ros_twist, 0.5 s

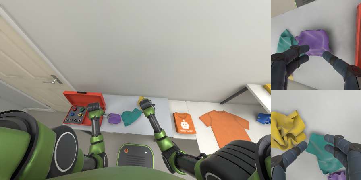R 483 -48 116, -1 -1 -100, -100 4 0, 33, tips 0 -26 145, 12 25 147, -12 25 147. L 385 298 99, 0 -42 -91, 28 87 -41, 26, tips 0 22 145, 12 -21 146, -12 -21 146. Base. Camera 105 7 941, 59 5 -81, 8 -100 0

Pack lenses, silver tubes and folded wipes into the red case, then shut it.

right_twist: {linear: {x: 0.021, y: 0.064, z: -0.017}, angular: {x: -0.01, y: 0.01, z: 0.01}}
right_gripper: {position: 0.034}
right_thumb: {thumb_x: 0.000, thumb_y: 0.000, thumb_z: 0.000}
right_index: {index_x: 0.000, index_y: 0.000, index_z: 0.000}
right_middle: {middle_x: 0.000, middle_y: 0.000, middle_z: 0.000}
left_twist: {linear: {x: -0.017, y: -0.022, z: 0.030}, angular: {x: 0.34, y: -0.17, z: -0.47}}
left_gripper: {position: 0.026}
left_thumb: {thumb_x: 0.000, thumb_y: 0.000, thumb_z: 0.000}
left_index: {index_x: 0.000, index_y: 0.000, index_z: 0.000}
left_middle: {middle_x: 0.000, middle_y: 0.000, middle_z: 0.000}
cmd_vel: {linear: {x: 0.000, y: 0.000}, angular: {z: 0.000}}
